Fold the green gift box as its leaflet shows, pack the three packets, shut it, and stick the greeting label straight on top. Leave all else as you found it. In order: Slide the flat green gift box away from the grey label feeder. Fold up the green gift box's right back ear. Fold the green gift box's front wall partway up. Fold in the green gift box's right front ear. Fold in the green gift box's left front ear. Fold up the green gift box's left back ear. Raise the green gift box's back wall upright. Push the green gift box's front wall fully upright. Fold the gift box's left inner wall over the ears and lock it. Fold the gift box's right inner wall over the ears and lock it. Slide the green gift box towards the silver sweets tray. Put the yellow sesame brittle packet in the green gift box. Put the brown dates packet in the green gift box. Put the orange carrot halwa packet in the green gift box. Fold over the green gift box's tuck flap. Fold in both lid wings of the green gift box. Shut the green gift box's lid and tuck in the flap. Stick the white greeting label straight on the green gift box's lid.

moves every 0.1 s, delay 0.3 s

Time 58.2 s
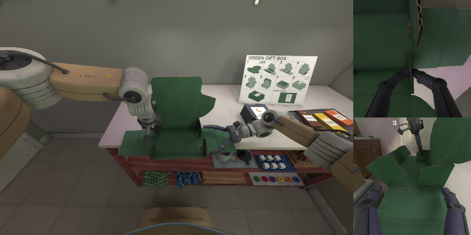C545 R537624335404527497496500600126t500425646i500574647e602574288 L470615343499594535400500497000t500506645i500492646e424530303 E500545

hold
hold
hold
hold
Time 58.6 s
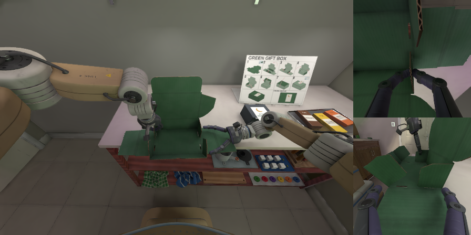C545 R537624335404526497497500600126t500425646i500574647e602574288 L470615343499594535400500497000t500506645i500492646e424530303 E500545

R497497498
R496497498
hold
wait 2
Rt500499500i500502500
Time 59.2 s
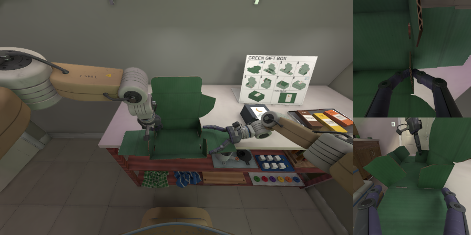C545 R536624335404526497497500600126t500425646i500574647e602574288 L470615343499594535400500497000t500506645i500492646e424530303 E500545

Rt500492496i500508496
Rt500483489i500518490
Rt500476483i500524485
Rt500480484i500522485
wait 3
